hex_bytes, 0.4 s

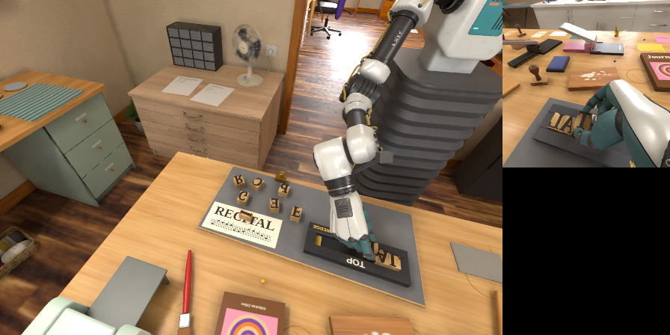R 282 492 251, 60 77 -22, -34 -1 -94, 17, tips 15 25 124, 15 69 125, 7 45 63, -10 42 56, -22 42 51. Base. Camera 559, 2 70 71, 100 -2 0

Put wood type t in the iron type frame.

7C67DD85D76A7F27F3FB8800800800800800800800800800800800800800800800800800800
